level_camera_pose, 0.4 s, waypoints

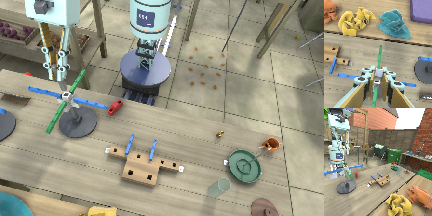R -285 538 468, -9 89 -46, -98 1 20, 15. Base. Camera 1679, 10 83 55, 99 -12 0
R429635367491589454402501520015 B500500500

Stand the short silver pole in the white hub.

R428641368490589456402500521000
